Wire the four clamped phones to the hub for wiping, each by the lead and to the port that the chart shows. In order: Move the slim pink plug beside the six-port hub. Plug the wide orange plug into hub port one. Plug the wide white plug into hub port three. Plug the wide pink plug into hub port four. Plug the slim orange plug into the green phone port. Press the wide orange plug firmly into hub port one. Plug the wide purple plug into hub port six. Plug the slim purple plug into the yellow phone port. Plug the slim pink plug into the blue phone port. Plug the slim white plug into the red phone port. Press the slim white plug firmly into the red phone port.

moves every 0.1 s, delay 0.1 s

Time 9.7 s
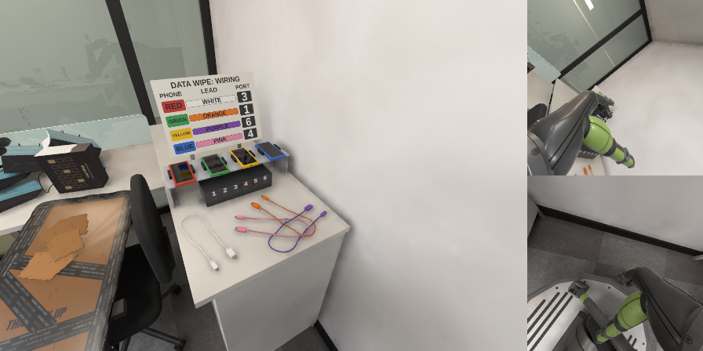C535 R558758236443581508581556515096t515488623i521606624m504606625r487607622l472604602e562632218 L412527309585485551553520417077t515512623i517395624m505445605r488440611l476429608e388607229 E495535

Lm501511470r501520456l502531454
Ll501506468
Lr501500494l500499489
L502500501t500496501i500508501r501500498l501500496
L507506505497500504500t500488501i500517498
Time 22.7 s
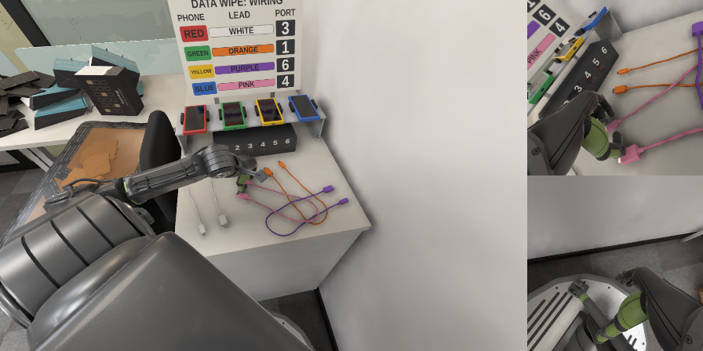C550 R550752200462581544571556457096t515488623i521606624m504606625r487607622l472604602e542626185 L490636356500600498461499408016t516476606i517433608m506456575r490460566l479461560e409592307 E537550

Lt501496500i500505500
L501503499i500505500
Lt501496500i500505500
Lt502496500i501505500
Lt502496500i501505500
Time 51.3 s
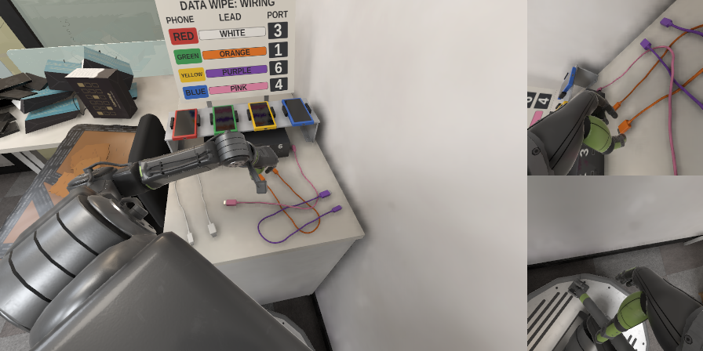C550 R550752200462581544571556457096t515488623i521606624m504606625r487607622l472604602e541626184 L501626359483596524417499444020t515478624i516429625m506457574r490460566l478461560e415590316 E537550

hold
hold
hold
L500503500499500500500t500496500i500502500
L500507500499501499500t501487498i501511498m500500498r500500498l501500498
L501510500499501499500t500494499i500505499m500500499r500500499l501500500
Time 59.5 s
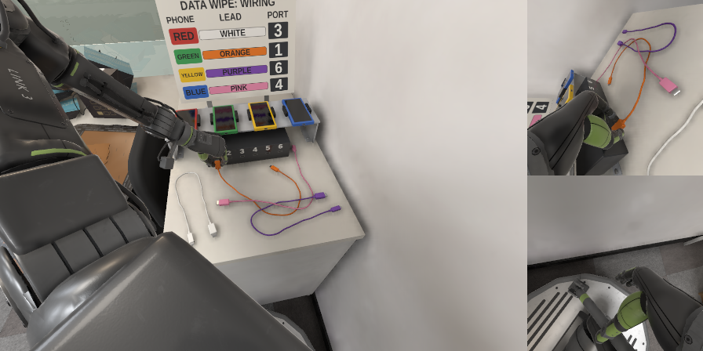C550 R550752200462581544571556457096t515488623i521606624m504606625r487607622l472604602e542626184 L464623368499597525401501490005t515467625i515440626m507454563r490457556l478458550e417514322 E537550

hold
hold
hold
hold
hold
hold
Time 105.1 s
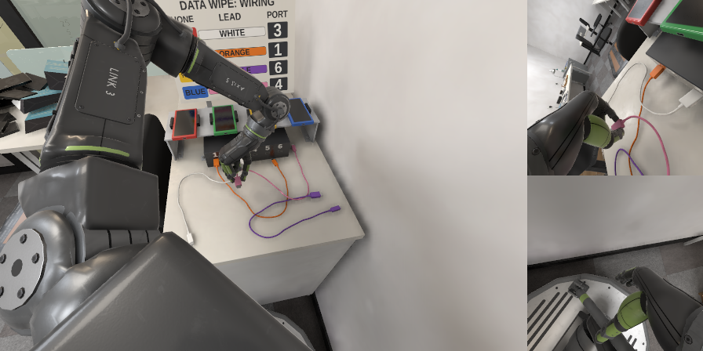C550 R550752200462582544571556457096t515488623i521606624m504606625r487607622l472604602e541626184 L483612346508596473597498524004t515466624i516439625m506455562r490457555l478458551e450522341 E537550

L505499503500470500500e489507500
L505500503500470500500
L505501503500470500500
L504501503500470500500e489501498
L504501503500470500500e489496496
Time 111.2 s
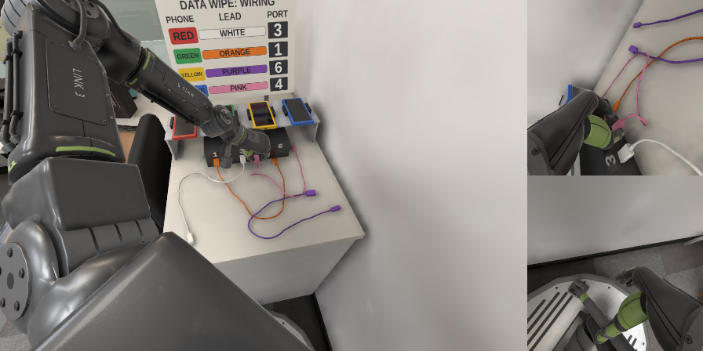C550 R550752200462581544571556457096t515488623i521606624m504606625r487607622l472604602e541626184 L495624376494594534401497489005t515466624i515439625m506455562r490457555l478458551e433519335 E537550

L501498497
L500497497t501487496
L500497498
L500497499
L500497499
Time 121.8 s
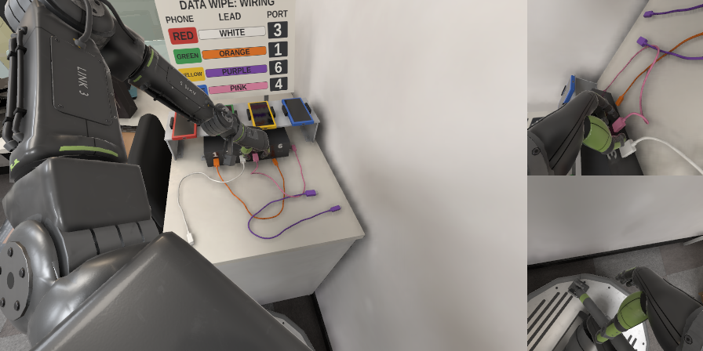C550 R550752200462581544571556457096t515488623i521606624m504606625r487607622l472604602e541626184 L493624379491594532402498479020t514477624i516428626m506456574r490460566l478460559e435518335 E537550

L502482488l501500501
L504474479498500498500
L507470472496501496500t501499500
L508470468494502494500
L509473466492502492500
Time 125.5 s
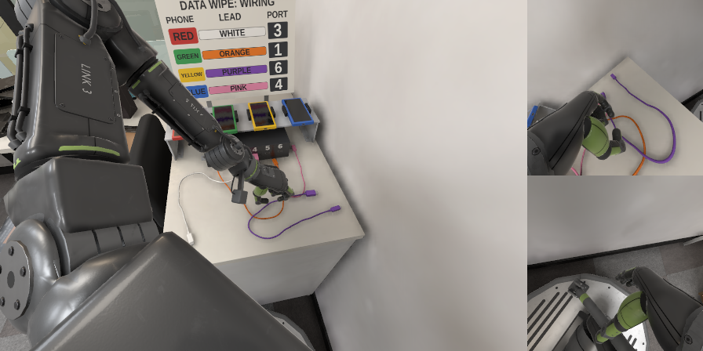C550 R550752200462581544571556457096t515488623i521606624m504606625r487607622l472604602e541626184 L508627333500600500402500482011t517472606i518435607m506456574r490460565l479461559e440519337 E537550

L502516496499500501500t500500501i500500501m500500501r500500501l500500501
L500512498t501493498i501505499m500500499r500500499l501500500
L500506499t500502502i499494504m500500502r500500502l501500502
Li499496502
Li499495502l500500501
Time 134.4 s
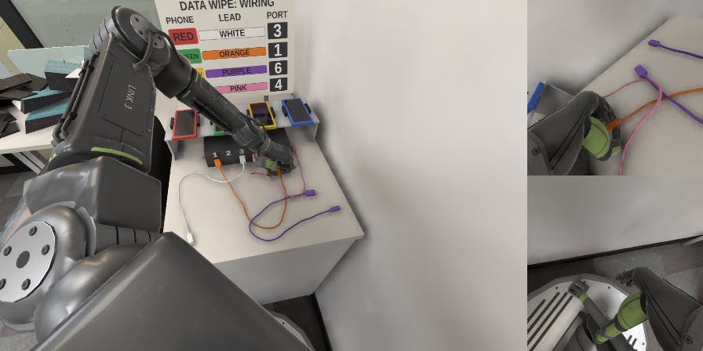C550 R550753200462581544571556457096t515488623i521606624m504606625r487607622l472604602e541626185 L514636370499600502403500475006t517471606i519443607m507456574r490460566l479461560e449530343 E537550

Li500503501
Li500503502
L498504498i500503502e510495500
Lt500496499i500502500r500500499e510495500
L498505498t501488496i502508495m500500498r500500497l500500498
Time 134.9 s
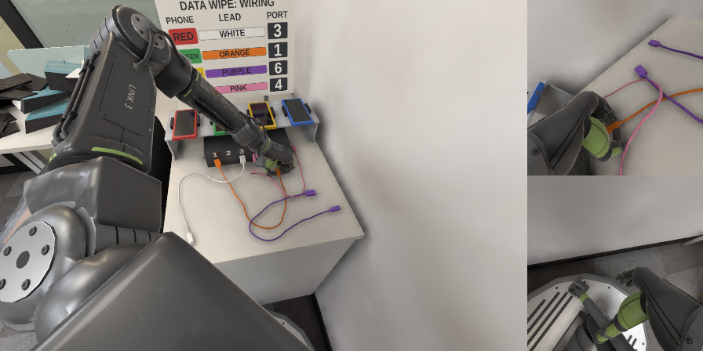C550 R550753200462581544571556457096t515488623i521606624m504606625r487607622l472604602e541626184 L514636370499600502403499475006t517472606i519446607m507456574r490460566l479461560e450530343 E537550

Lt502481491i503514490m500500497l501500497
L498505498t502480490i503516489r500500497
Lt502481489i503518488m500500497r500500497l501499497
Lm500500497r500500497
Lm500500497r500500497l500500498
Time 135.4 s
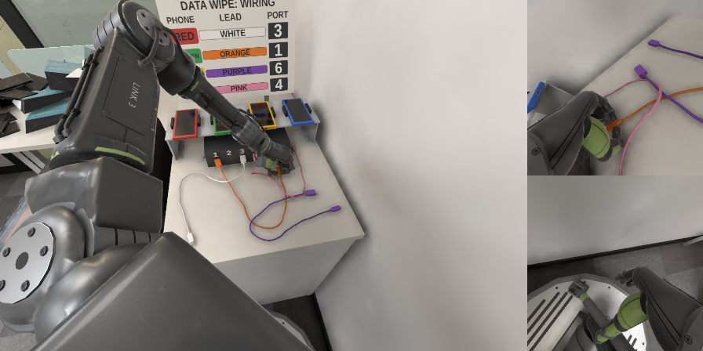C550 R550752200462581544571556457096t515488623i521606624m504606625r487607622l472604602e541626185 L514636370499600502403500476002t518468607i519444607m507456571r490460563l479461556e452528343 E537550

Li504519488m500500497r500500497l500500498
L499505499
L499502499m500500497r500499497l500499498
L499496499
L498485499i504519487m500500497l500499498
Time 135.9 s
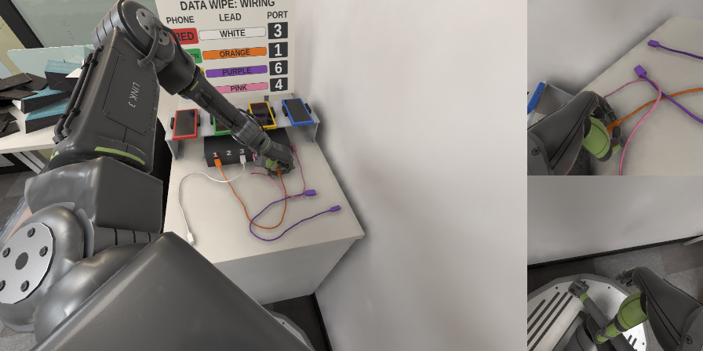C550 R550752200462581544571556457096t515488623i521606624m504606625r487607622l472604602e541626184 L514635369498600502403499476002t518467607i519444608m507456566r490460558l479460553e452527343 E537550

L497473499
L490460498t501482488i504520486m500499498r500499499l500499499
L481451497500501500500
L470452498499501500500
L460459499498502500500r499499499e478465475
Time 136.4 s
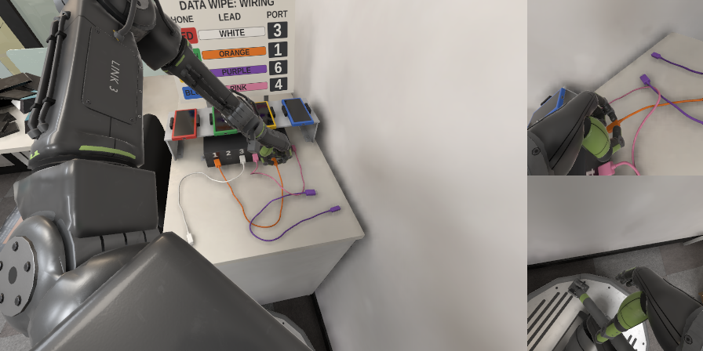C550 R550752200462581544571556457096t515488623i521606624m504606625r487607622l472604602e541626184 L509620369499600502403499476002t518467607i519444608m507455563r490458557l478459551e450513336 E537550

L451470501e470478478
L446481505498502501500e470488482
L446491512498503501500e476499490
L450499519498503500500
L464504522498502500500
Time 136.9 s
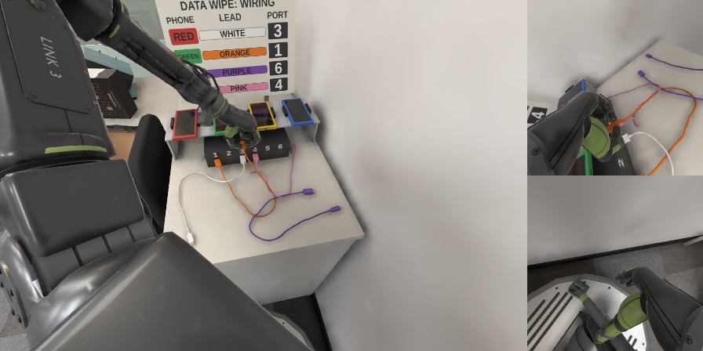C550 R550753200462582544571556457096t515488623i521606624m504606625r487607622l472604602e542626185 L484606371500600500402500480002t518467607i519444609m507455563r490458556l478458551e435503326 E537550

L480507522
L493504513
L500501504500500501500
hold
hold
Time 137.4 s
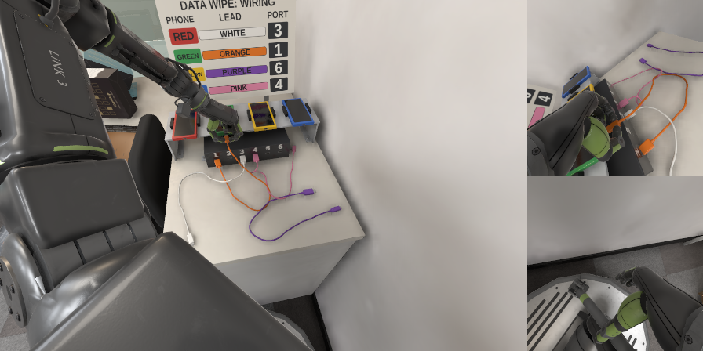C550 R550753200462582544571556457096t515488623i521606624m504606625r487607622l472604602e542626184 L473609379499600498402499482002t518467607i519444609m507455563r490458556l478458551e433508328 E537550

L500497500502502499500
L500497501503503497500
L500497501503503497500
L500497501503503498500
hold
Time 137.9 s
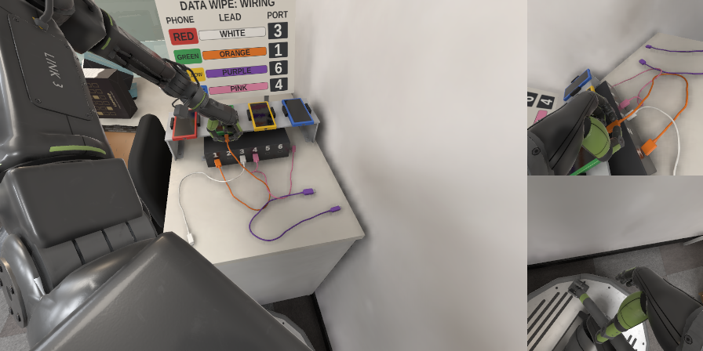C550 R550753200462582544571556457096t515488623i521606624m504606625r487607622l472604602e542626184 L473608379502600501401503486002t518467607i519444609m507455563r490458556l478458551e430509328 E537550

hold
hold
L500500499
L500500500
L500501501
L500500501
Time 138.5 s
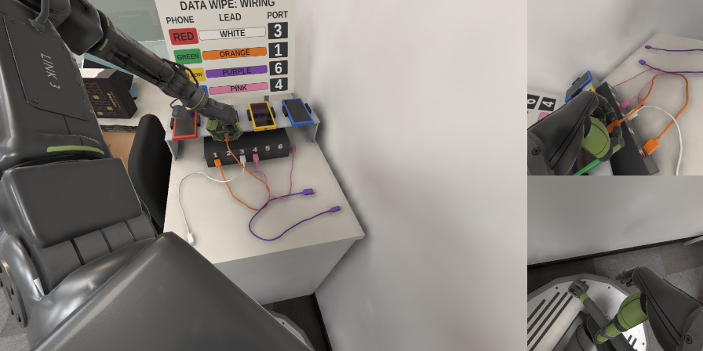C550 R550753200462581544571556457096t515488623i521606624m504606625r487607622l472604602e542626184 L472608380503600502401503487002t518467607i519444609m507455563r490458556l478458551e429509328 E537550

hold
L500499501t500482488i504520484r500499500
L500500501
hold
L501500500
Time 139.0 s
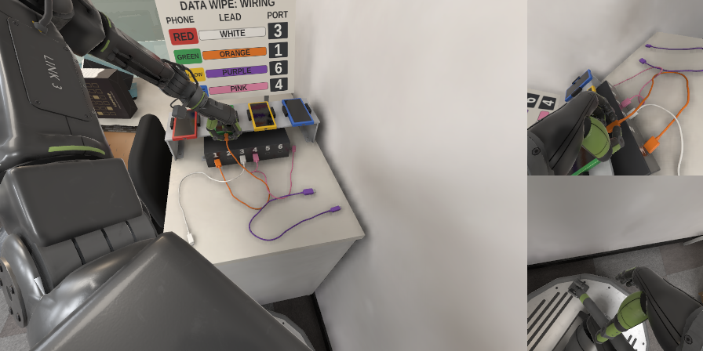C550 R550753200462581544571556457096t515488623i521606624m504606625r487607622l472604602e542626184 L472609381503600502401503486002t518467607i519444609m507455563r490457556l478458551e429510328 E537550

L501500501
L501500501
L500500501
L501499499
hold
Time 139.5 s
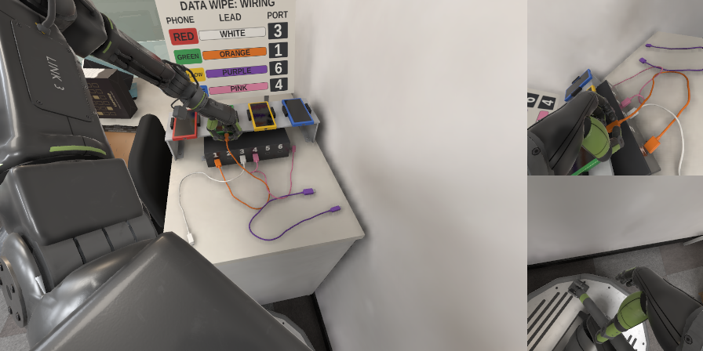C550 R550753200462581544571556457096t515488623i521606624m504606625r487607622l472604602e542626185 L472609381503600502401503486002t517467607i519444609m507455563r490457556l478458551e429511329 E537550

hold
hold
hold
hold
hold
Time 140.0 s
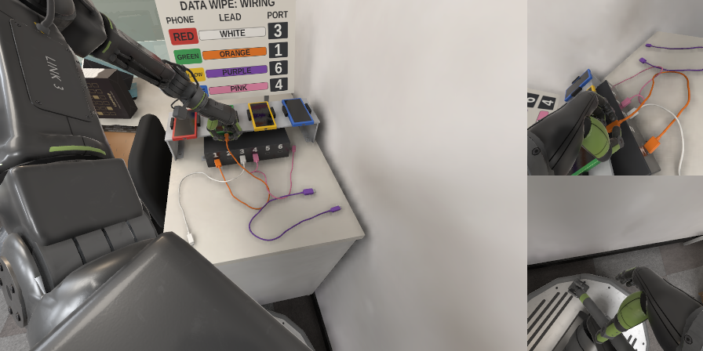C550 R550753200462581544571556457096t515488623i521606624m504606625r487607622l472604602e542626184 L472609381503600502401503486002t517467607i519444609m507455563r490457556l478458551e430511328 E537550

L500499498
L501498497
L501497496501501500500
L501497498
L500497500
hold
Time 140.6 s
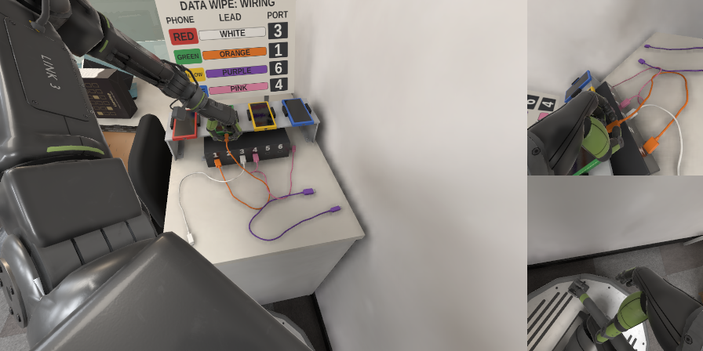C550 R550753200462581544571556457096t515488623i521606624m504606625r487607622l472604602e542626184 L472608380503600503401503487002t517467607i519444609m507455563r490457556l478458551e429510328 E537550

hold
hold
L501498499500499500500
L501499499500496499500
L501499500499495499500
L500499500499496499500
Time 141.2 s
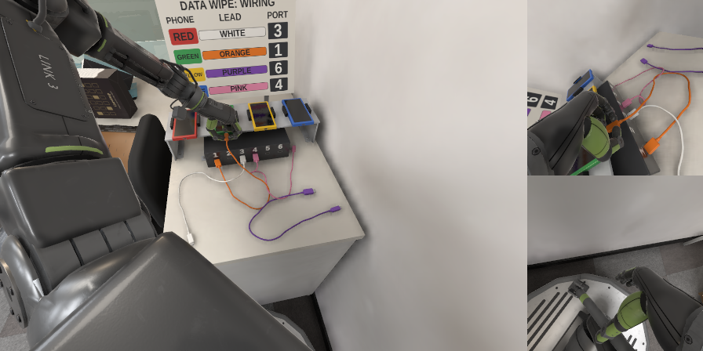C550 R550753200462581544571556457096t515488623i521606624m504606625r487607622l472604602e542626184 L472608380504600503401504484002t517467607i519444609m507455563r490457556l478458551e428510327 E537550

L500499500500497500500
L501500500
L501500501500500500500
L501500501
hold
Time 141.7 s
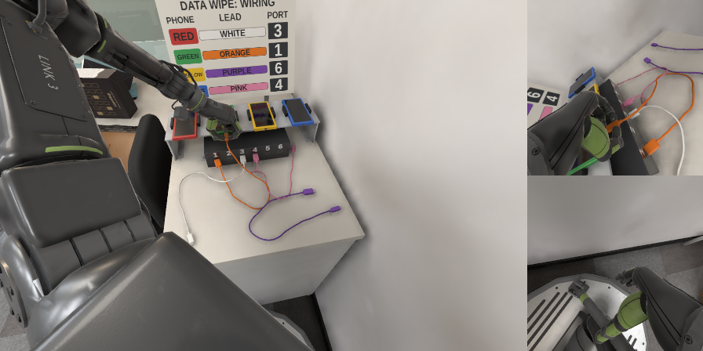C550 R550753200462581544571556457096t515488623i521606624m504606625r487607622l472604602e542626184 L472609381504600503402505480002t517467607i519444609m507455563r490457556l478458551e428510327 E537550

L500500500
L500500501t501483489
L500500502
L501499500
hold
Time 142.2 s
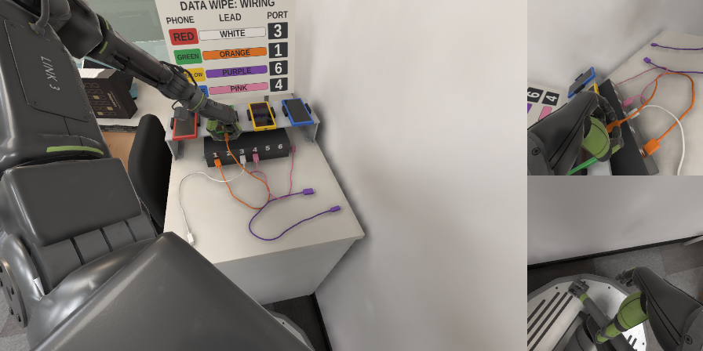C550 R550753200462581544571556457096t515488623i521606624m504606625r487607622l472604602e542626185 L472609381504600502402505481002t517467607i519444609m507455563r490457556l478458551e428511328 E537550

hold
hold
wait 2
L501499499
L501499498
L501498497
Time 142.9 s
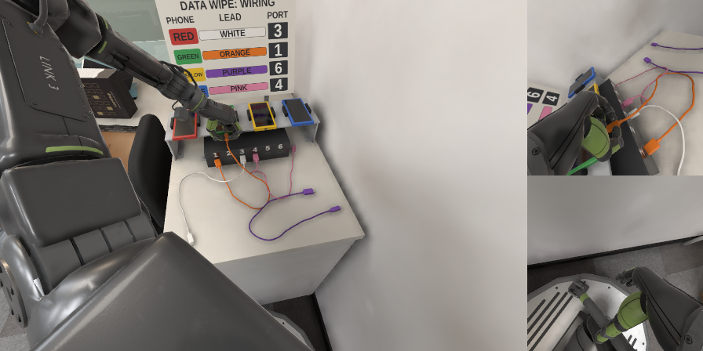C550 R550753200462581544571556457096t515488623i521606624m504606625r487607622l472604602e542626185 L472609381504600503402505480002t517467607i519444609m507455563r490457556l478458551e428510328 E537550

L501498496
L501497497
L501497499
hold
hold
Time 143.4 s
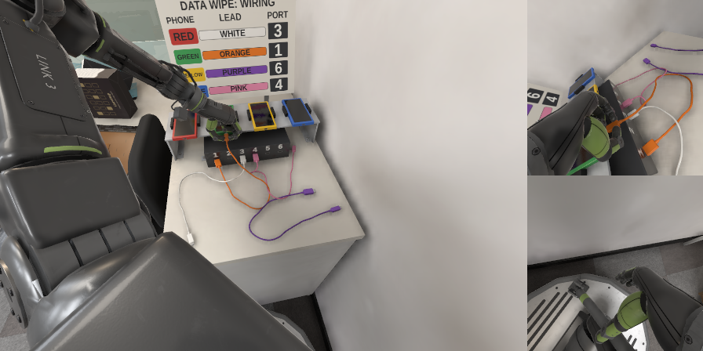C550 R550753200462581544571556457096t515488623i521606624m504606625r487607622l472604602e542626184 L472608380504600503402505480002t517467607i519444609m507455563r490457556l478458551e428510327 E537550

hold
L501499500499499500500
L501500500
L501500500499499500500
L500500500
L500500501
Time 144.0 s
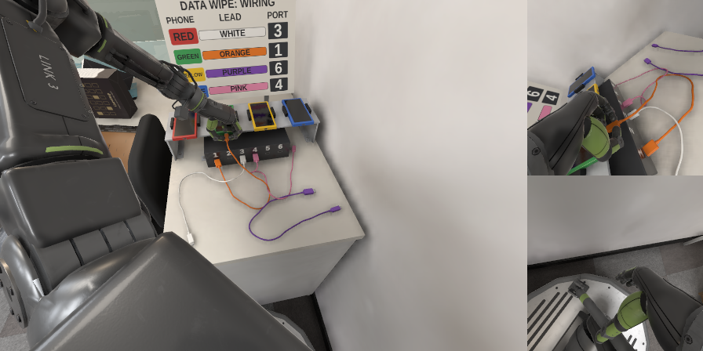C550 R550753200462582544571556457096t515488623i521606624m504606625r487607622l472604602e542626184 L472609380504600501402505479002t517467607i519444609m507455563r490457556l478458551e428510327 E537550

hold
L500500500t501483490i505521483
L500500501
L501500501
L501500501
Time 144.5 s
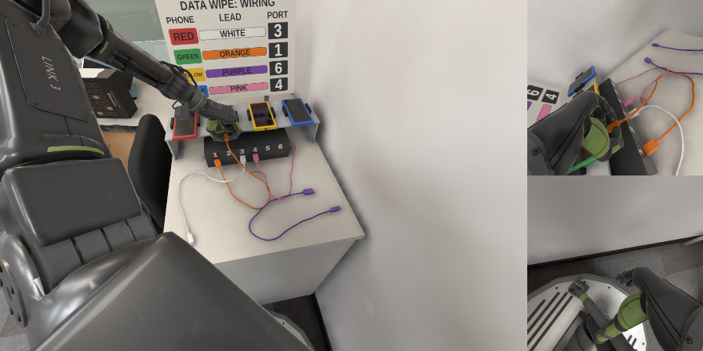C550 R550753200462581544571556457096t515488623i521606624m504606625r487607622l472604602e542626184 L472609381504600501402504479003t517467608i518444608m507455563r490457556l478458551e429511328 E537550

hold
L501499500
hold
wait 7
L500499501
hold
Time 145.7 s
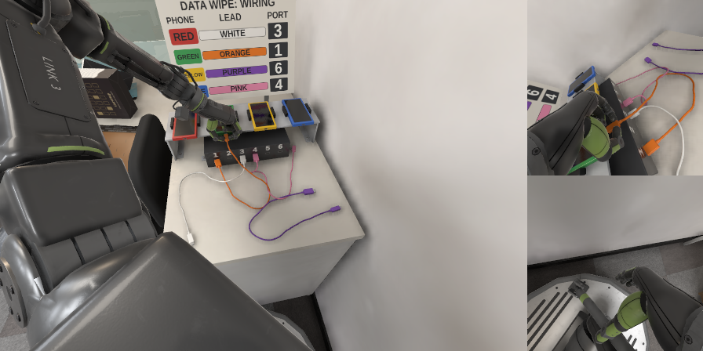C550 R550753200462581544571556457096t515488623i521606624m504606625r487607622l472604602e542626185 L472609381504600501402505479003t517467608i519444608m507455563r490457556l478458551e429511328 E537550

L500499502
L500499503
hold
L500499504
L499499504
L499499505
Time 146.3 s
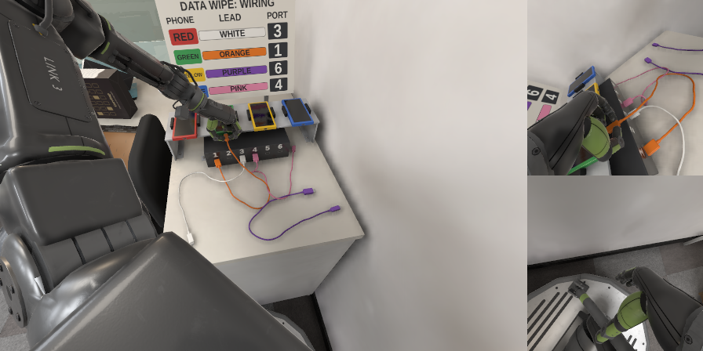C550 R550753200462581544571556457096t515488623i521606624m504606625r487607622l472604602e542626185 L472609382505600501402505479003t518467608i519444608m507455563r490457556l478458551e429511329 E537550

hold
hold
L498500504
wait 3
Lt498482489
hold
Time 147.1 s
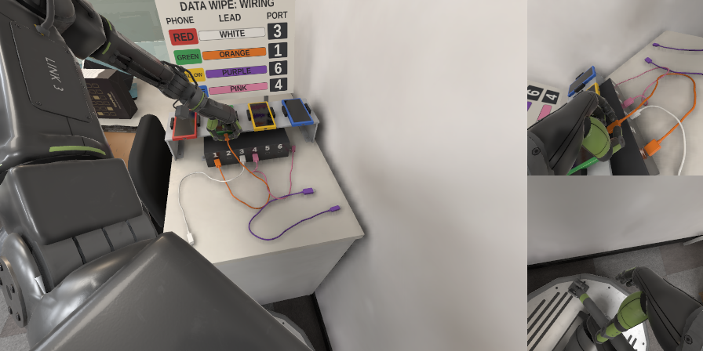C550 R550753200462581544571556457096t515488623i521606624m504606625r487607622l472604602e542626185 L472609382505600501402505479003t519467608i519444608m507455563r490457556l478458551e429511329 E537550

L497500505
hold
L497501506
L497501507
hold
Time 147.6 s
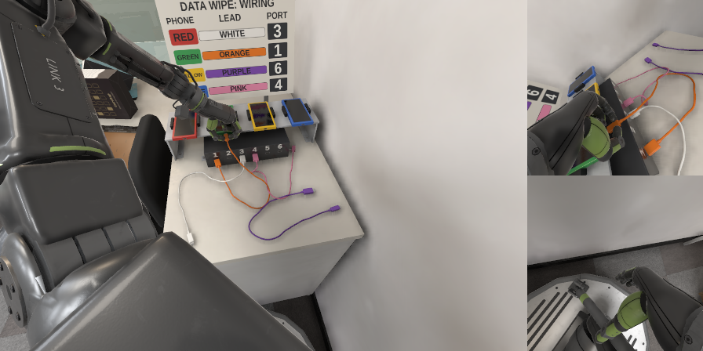C550 R550753201462581544571556457096t515488623i521606624m504606625r487607622l472604602e542626185 L472609382505600501402505479003t519467608i519444608m507455563r490457556l478458551e429512330 E537550

L497500507
L497500508
hold
L497500508t498484491i505520483
L496500508
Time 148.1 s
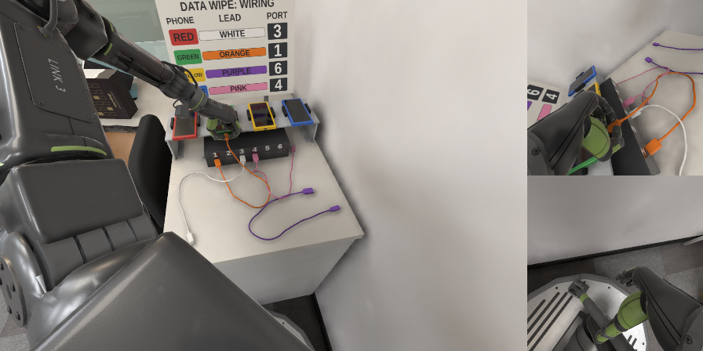C550 R550753201462581544571556457096t515488623i521606624m504606625r487607622l472604602e542626185 L472609383505600501402505479002t518467606i519445608m507455563r490457556l478458551e429512330 E537550

L496500509
hold
L499501502500500500500t502482489i504518487
hold
hold
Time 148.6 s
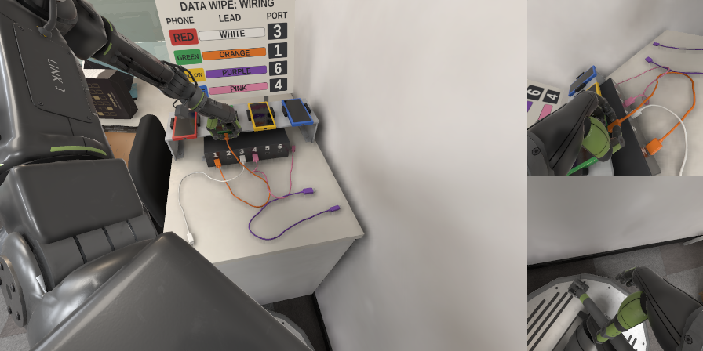C550 R550753200462581544571556457096t515488623i521606624m504606625r487607622l472604602e542626185 L472609383505600501402505480001t519466606i519445608m507455563r490457556l478458551e429512329 E537550

hold
hold
hold
L498500501500499500500
L498500500
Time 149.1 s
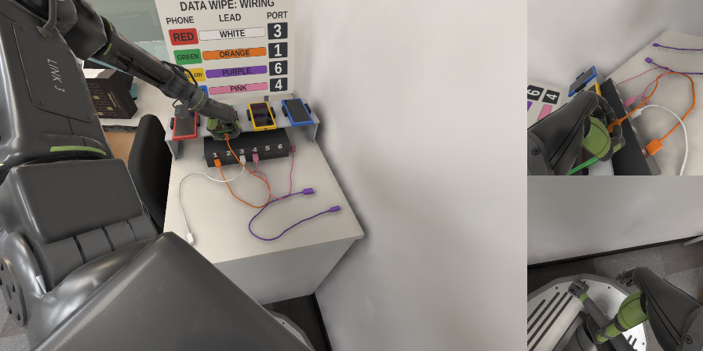C550 R550753200462581544571556457096t515488623i521606624m504606625r487607622l472604602e542626185 L472609383505600501402505480001t520466606i519444608m507455563r490457556l478458551e428512329 E537550

hold
hold
L498500500500500500500
L497501500501500498500
L497501500501499495500t500483489
L496501501501499495500
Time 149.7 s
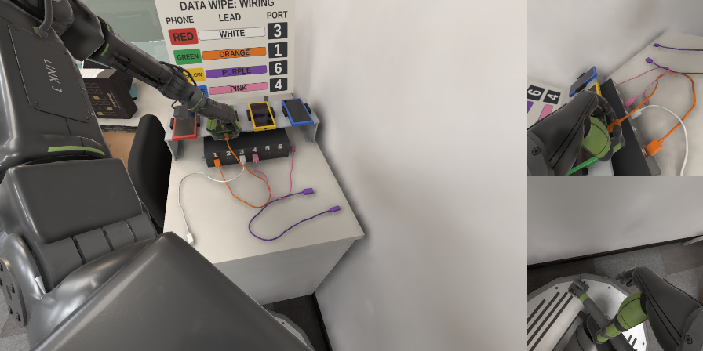C550 R550753200462581544571556457096t515488623i521606624m504606625r487607622l472604602e542626185 L472609382507600502402507480001t520466606i519444608m507455563r490457556l478458551e427512329 E537550

L496501501501500496500
L496501502501500497500
L496501503500499498500
L497500504500499499500t500484491i504520486
L497501505
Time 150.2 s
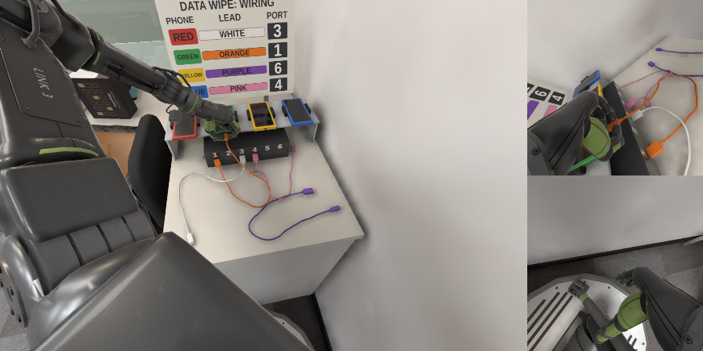C550 R550753200462581544571556457096t515488623i521606624m504606625r487607622l472604602e542626185 L471609383514599503403514480001t519465606i519444608m507455563r490457556l478458551e422516328 E537550

L496501505
L496501506
hold
L496501507
hold
